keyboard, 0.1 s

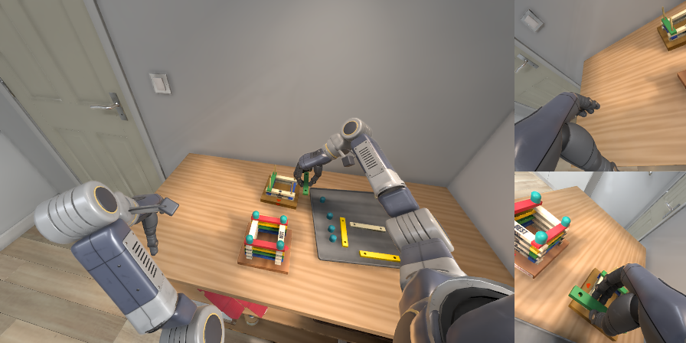R 178 488 525, 0 100 -1, -98 0 18, 13, tips 15 33 124, 24 61 125, 7 60 125, -10 42 56, -22 42 51. L -243 422 289, 0 100 0, 13 0 -99, 96, tips 15 12 123, 21 -106 124, 4 -106 125, -13 -107 122, -28 -104 102. Base. Camera 626, 0 64 77, 100 0 0

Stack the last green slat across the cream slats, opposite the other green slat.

R> a9 r5 w18 e2 x13
